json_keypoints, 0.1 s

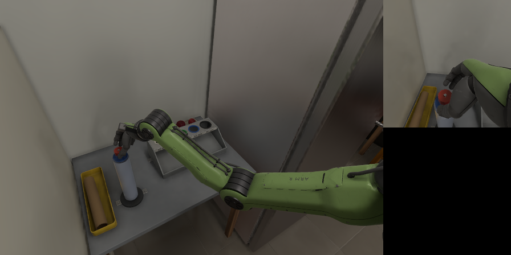R 739 -240 293, 39 35 -85, 67 -74 1, 45, tips 15 17 124, 24 77 126, 6 77 125, -10 40 66. Base. Camera 332 137 813, 28 -71 -64, -92 -38 2
{"arm": {"points": [692.3, -282.0, 394.9, 717.6, -215.8, 292.8, 761.2, -263.6, 293.1], "thumb": [14.8, 17.3, 124.0], "index": [23.7, 76.7, 125.5], "middle": [5.8, 77.2, 125.0], "ring": [-9.8, 40.2, 65.6]}, "base": [0.0, 0.0, 0.000]}

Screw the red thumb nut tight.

{"arm": {"points": [693.9, -283.1, 419.4, 702.3, -212.2, 313.1, 765.3, -275.8, 313.4], "thumb": [14.8, 4.3, 123.9], "index": [23.7, 89.6, 125.5], "middle": [5.8, 89.1, 124.9], "ring": [-9.8, 40.5, 65.0]}}
